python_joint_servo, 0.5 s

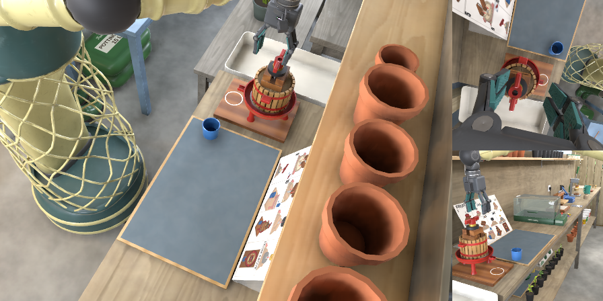R joints 110 -6 70 75 -66 -81 -21, 718 284 300, 1 -11 -99, -100 -9 0, 76. Torso joints 775. Base. Camera 962 -488 1010, -22 49 -84, 86 51 8
arm.servo_j([1.924, -0.109, 1.217, 1.307, -1.153, -1.417, -0.363])
arm.gripper.move(0.076)
torso.move(0.775)
base.move(0.000, 0.000, 0.000)

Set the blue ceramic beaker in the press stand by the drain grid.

arm.servo_j([2.027, -0.057, 1.166, 1.595, -1.367, -1.451, -0.758])
torso.move(0.776)
